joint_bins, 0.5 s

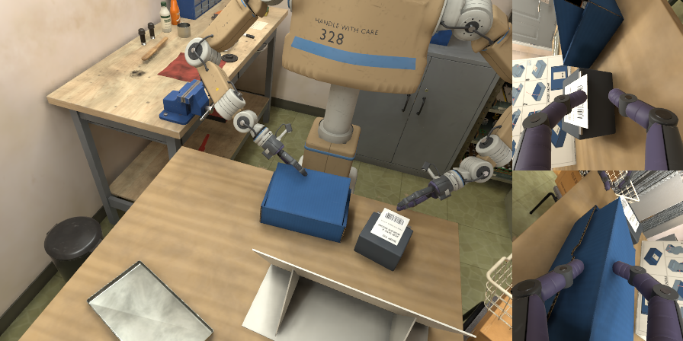R joints 26 43 -70 99 -22 4 70, 305 -53 112, 17 87 -47, 69 23 68, 32, tips 0 -24 145, 0 25 145. L joints -9 60 -44 95 -5 23 49, 299 258 79, 52 -74 -44, -51 14 -85, 24, tips 0 21 146, 0 -20 146. Torso joints 732. Base. Camera 1150 59 887, -70 -22 -68, -33 94 4

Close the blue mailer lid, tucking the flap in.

117 121 141 123 120 125 192 79 128 122 129 128 135 129 128 128 128 128 128 128 128 49 128 128 128 128 128 128 128 128 128 128
